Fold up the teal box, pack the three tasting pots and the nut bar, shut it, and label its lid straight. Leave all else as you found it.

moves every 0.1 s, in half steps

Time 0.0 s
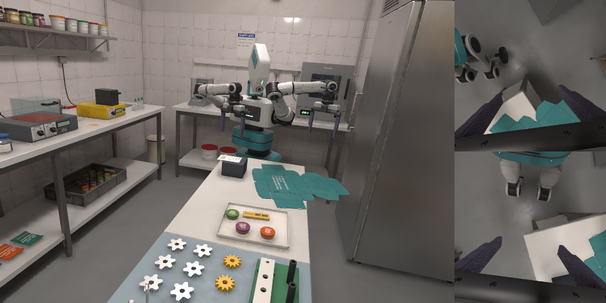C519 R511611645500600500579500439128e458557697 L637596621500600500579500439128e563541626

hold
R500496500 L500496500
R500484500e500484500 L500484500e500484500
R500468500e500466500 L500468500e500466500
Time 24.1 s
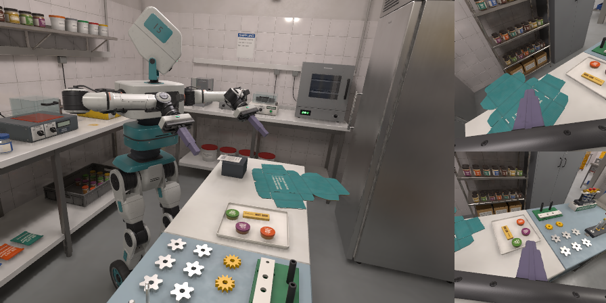C519 R478588487561557446434500425000e366548491 L550586561566557451437507423000e520556664

R500500500 B500500576
B500500573
B500500570
B500500565
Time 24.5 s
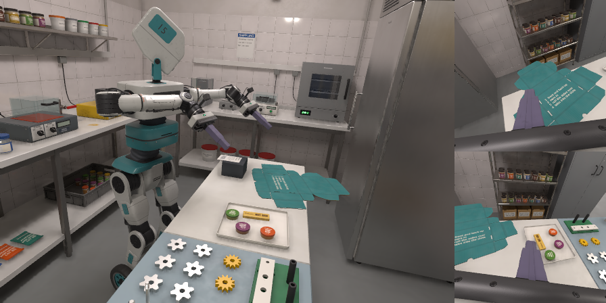C519 R503588506571557459449500414000e396548488 L559586593574557465453507412000e507556691

B500500561
L500500498 B500500556
B500500551
B500500545
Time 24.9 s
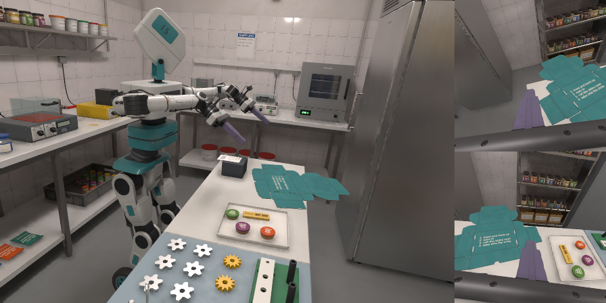C519 R522588529577557473467500406000e418548491 L561586625580557480471507405000e493556710

B500500539
R498500499 L501500498 B500500532
B500500526
B500500520
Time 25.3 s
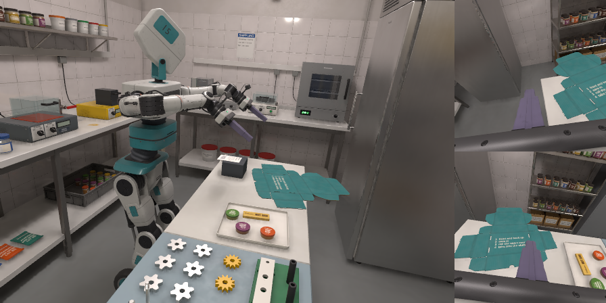C519 R530588542579557480476500403000e431548494 L559586640581557487480507402000e483556719

B500500513
R500500498 L500500498 B500500506
hold
R500500498
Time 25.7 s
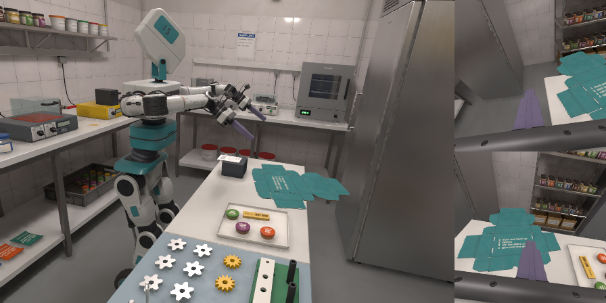C519 R531588544580557482478500403000e434548495 L559586643581557489481508402000e481556721

hold
hold
B502500500
B511500501
B525500503
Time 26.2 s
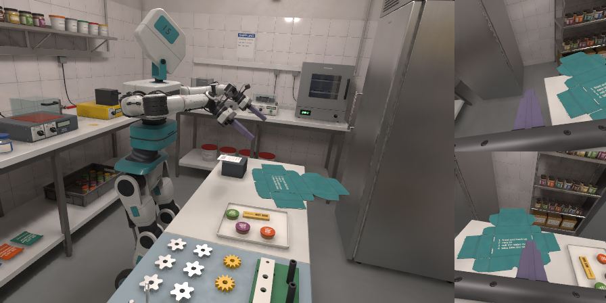C519 R532587544580557482478500403000e436548494 L560585643582557489482508402000e482556721

B540500505
B551500506
B556500507
B554501507
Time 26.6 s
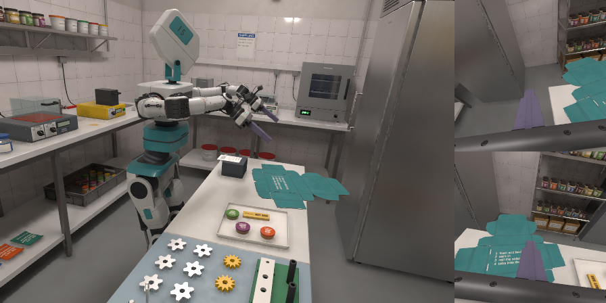C519 R554588541580557483479500402000e458548490 L580586641582557491483508402000e500556718

B547501506
B536500504
B521500502
hold
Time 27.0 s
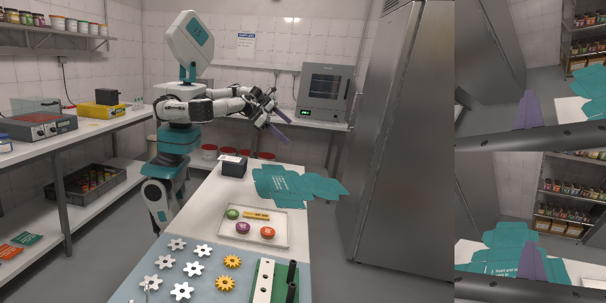C519 R572588540580558484481500402000e476548488 L597586640582557492485508401000e515556716

hold
hold
hold
hold
